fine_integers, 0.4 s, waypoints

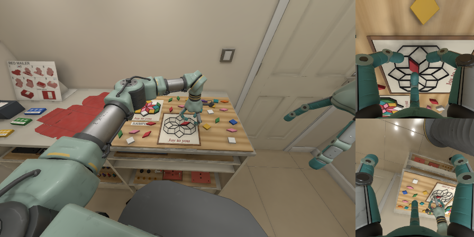R 361 -256 298, 0 0 -100, 0 100 0, 142, tips 0 -82 147, 71 41 147, -71 41 147. L 605 78 51, 0 0 -100, -73 -68 0, 46, tips 0 32 133, 26 -15 133, -27 -16 133. Base. Camera 106 22 524, 71 20 -68, 27 -96 0
36128,-25604,29774,-28,-31387,-11,14210,0,-8183,14668,7069,4080,14675,-7071,4080,14674,60462,7758,5052,28808,-12472,8,4606,0,3177,13286,2642,-1536,13251,-2651,-1561,13255,0,0,0

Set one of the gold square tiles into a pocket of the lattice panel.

36157,-25668,29745,-31,-31386,-27,14210,0,-8180,14669,7068,4079,14675,-7068,4079,14675,61059,-857,2539,30015,-9190,-1,4717,0,3229,13328,2711,-1565,13245,-2719,-1590,13249,1,-1,1
